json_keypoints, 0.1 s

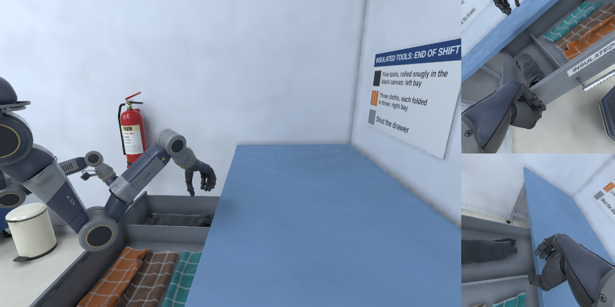R 539 -289 903, 1 5 -100, 100 0 1, 40, tips 15 19 124, 21 74 125, 4 75 125, -13 74 122, -27 77 110. L 435 69 766, -8 1 -100, -51 86 5, 0, tips 14 -47 119, 23 -49 125, 3 -49 124, -13 -51 122, -27 -53 110. Base. Camera -21 -868 1282, 76 58 -30, 60 -80 -4
{"right": {"points": [538.1, -294.4, 1023.3, 508.6, -288.7, 903.3, 569.0, -288.8, 903.6], "thumb": [14.8, 19.1, 124.2], "index": [21.0, 74.4, 125.4], "middle": [3.7, 74.5, 125.5], "ring": [-12.9, 74.3, 122.1], "little": [-27.0, 77.0, 109.6]}, "left": {"points": [443.8, 67.2, 886.1, 429.7, 77.5, 767.0, 439.8, 60.3, 766.0], "thumb": [13.6, -47.1, 119.4], "index": [23.5, -48.9, 125.3], "middle": [3.4, -48.6, 124.0], "ring": [-12.8, -50.9, 121.9], "little": [-27.4, -53.3, 109.5]}, "base": [0.0, 0.0, 0.000]}

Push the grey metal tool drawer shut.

{"right": {"points": [538.6, -295.0, 1022.9, 509.1, -289.2, 902.9, 569.4, -289.4, 903.2], "thumb": [14.9, 19.6, 124.9], "index": [20.9, 74.4, 126.1], "middle": [3.8, 74.6, 125.4], "little": [-27.1, 77.1, 109.6]}, "left": {"points": [448.5, 56.5, 885.7, 437.4, 63.5, 766.0, 447.8, 45.9, 765.7], "thumb": [11.5, -42.8, 120.0], "index": [24.3, -52.6, 126.1], "middle": [2.4, -52.8, 126.0], "ring": [-12.8, -50.8, 121.9], "little": [-27.5, -53.2, 109.5]}, "base": [0.0, -0.2, 0.000]}
